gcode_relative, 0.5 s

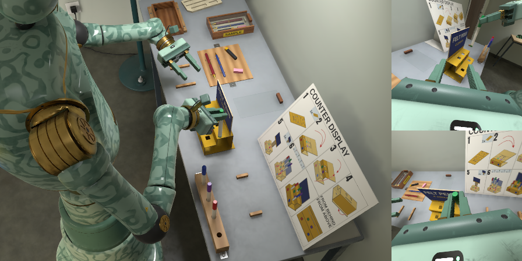R 456 -48 237, 84 19 -51, 23 -97 1, 12. L 450 204 168, 34 -91 -25, -94 -35 -1, 50. Base. Camera 113 -744 1268, 20 53 -82, 94 -35 0

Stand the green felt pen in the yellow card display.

T1 G91 G1 X19.0 Y96.1 Z-12.7 A-0.1 B0.1 C-3.9 S7.1
